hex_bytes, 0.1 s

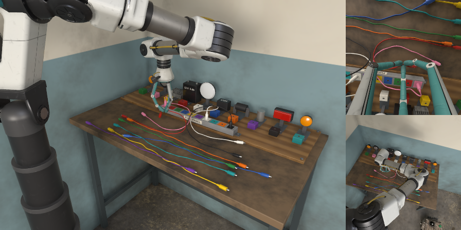R -42 536 1100, 0 100 -1, -51 0 86, 3, tips 0 -9 198, 7 3 198, -6 3 198. Base. Camera 608, -1 46 89, 100 1 0

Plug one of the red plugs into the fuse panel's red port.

7E07D1846800800800FFF800800800800800800800800800800800800
